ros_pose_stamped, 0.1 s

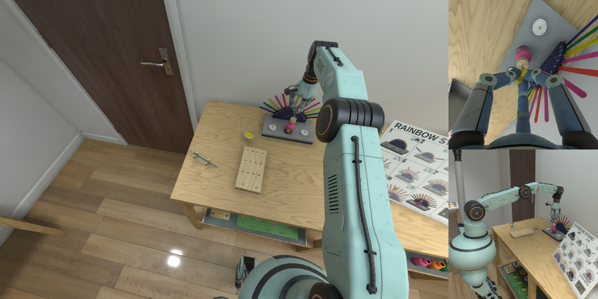R 689 25 173, -6 0 -100, 100 0 -6, 3, tips 0 -13 147, 6 4 145, -7 4 145. Base. Head 12 57. Camera 37 225 756, 53 11 -84, 21 -98 0
pose: {position: {x: 0.6891, y: 0.0247, z: 0.1729}, orientation: {x: -0.708, y: -0.705, z: 0.020, w: 0.021}}
gripper: {position: 0.0029}
thumb: {thumb_x: 0.0000, thumb_y: -0.0128, thumb_z: 0.1470}
index: {index_x: 0.0064, index_y: 0.0041, index_z: 0.1453}
middle: {middle_x: -0.0070, middle_y: 0.0038, middle_z: 0.1455}
base: {forward: 0.0000, left: 0.0000, turn_left: 0.000}
head: {pan: 0.211, tilt: 0.995}

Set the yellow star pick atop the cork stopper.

pose: {position: {x: 0.6905, y: 0.0229, z: 0.1686}, orientation: {x: -0.708, y: -0.706, z: 0.019, w: 0.022}}
gripper: {position: 0.0000}
thumb: {thumb_x: 0.0000, thumb_y: 0.0000, thumb_z: 0.1404}
index: {index_x: 0.0033, index_y: -0.0046, index_z: 0.1415}
middle: {middle_x: -0.0033, middle_y: -0.0047, middle_z: 0.1416}
head: {pan: 0.209, tilt: 0.993}
